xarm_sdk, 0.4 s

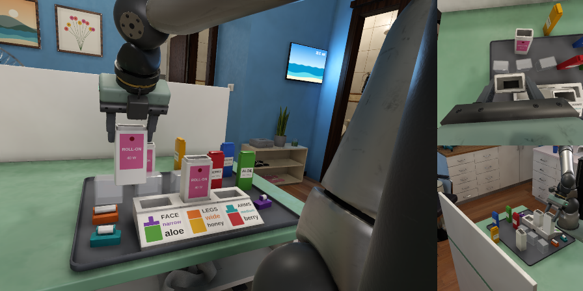R 415 65 179, 53 -10 -84, -19 -98 0, 60. Base. Camera -59 220 277, 76 -61 -22, -61 -79 9
arm.set_servo_cartesian([414.8, 65.5, 178.7, -179.8, -32.5, -11.0])
arm.set_gripper_position(463)
base.move(0.0, 0.0, 0.0)

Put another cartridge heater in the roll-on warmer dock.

arm.set_servo_cartesian([369.9, 30.5, 156.3, -179.9, -32.5, -11.9])
arm.set_gripper_position(416)
base.move(-0.1, -0.1, 0.0)
